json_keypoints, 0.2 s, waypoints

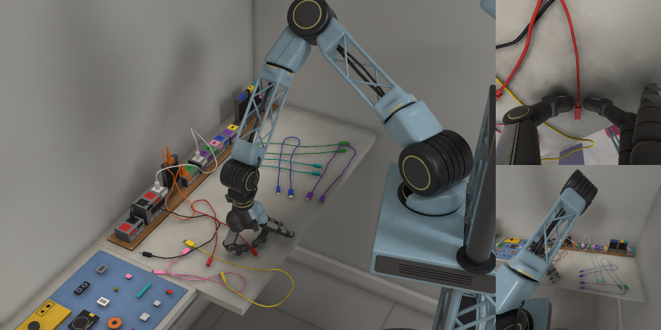R 538 2 825, -8 -4 -100, -71 -70 9, 13, tips 0 -19 157, 30 118 163, 0 17 160, -30 123 159. Base. Camera 116 1435 2290, 22 -76 -61, -96 -27 -2
{"arm": {"points": [547.7, 7.0, 944.1, 549.5, 13.3, 823.1, 526.1, -9.8, 826.0], "thumb": [0.0, -19.2, 157.3], "index": [30.3, 118.2, 162.6], "middle": [0.0, 17.1, 159.7], "ring": [-30.3, 123.1, 158.5]}, "base": [0.0, 0.0, 0.000]}

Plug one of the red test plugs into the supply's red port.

{"arm": {"points": [547.4, 6.8, 940.4, 549.4, 13.1, 819.4, 525.8, -10.2, 822.4], "thumb": [0.0, -20.5, 159.2], "index": [30.3, 121.7, 159.2], "middle": [0.0, 17.0, 159.8], "ring": [-30.3, 125.3, 156.9]}, "base": [-0.2, 0.0, 0.000]}
